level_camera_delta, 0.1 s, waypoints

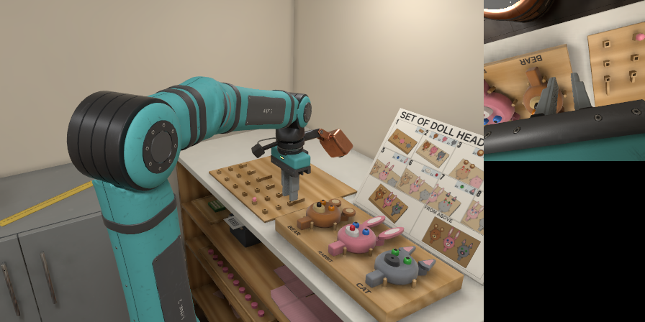R 106 558 1018, 1 100 -1, -47 1 88, 22. Base. Camera 666, -1 41 91, 100 3 0

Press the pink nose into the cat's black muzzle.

R461519553501501500500 B500500500
